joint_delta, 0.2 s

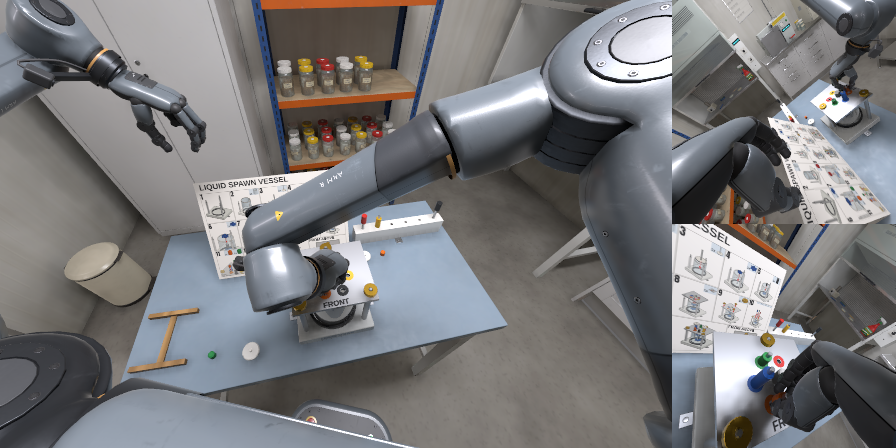R joints 117 18 -99 108 -98 84 -44, 358 82 211, -1 -2 -100, 92 -40 0, 8, tips 17 32 123, 24 56 124, 6 58 125, -14 43 56. L joints 61 95 -56 70 -44 88 102, 523 421 411, 0 0 -100, -34 94 0, 40, tips 16 -18 123, 26 -75 125, 6 -75 125, -13 -40 67. Torso joints 718. Base. Head 10 48. Camera 128 14 671, 66 12 -74, 18 -98 0

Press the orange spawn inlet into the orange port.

R494490494496493496507492t502523492i499488496m500486493r500500500 L500500500499500500500501t500501500i500500500m500500500r500500500 B500500500
